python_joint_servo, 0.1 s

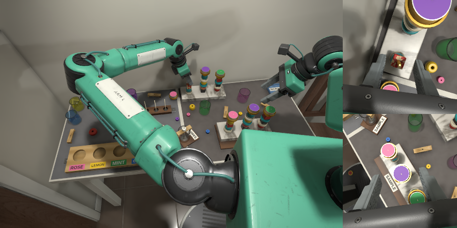R joints 117 33 -105 125 -74 48 6, 440 15 269, 6 49 -87, 99 -13 0, 61. L joints 104 56 -118 96 109 -54 145, 634 300 122, 15 -34 -93, -92 -39 0, 44. Torso joints 634. Base. Camera -59 250 788, 57 13 -81, 15 -99 -4
right.servo_j([2.040, 0.569, -1.840, 2.174, -1.300, 0.833, 0.099])
right.gripper.move(0.061)
left.servo_j([1.813, 0.973, -2.054, 1.677, 1.905, -0.951, 2.523])
left.gripper.move(0.044)
torso.move(0.634)
base.move(0.000, 0.000, 0.000)

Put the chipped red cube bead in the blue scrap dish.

left.servo_j([1.801, 0.970, -2.054, 1.675, 1.899, -0.940, 2.524])
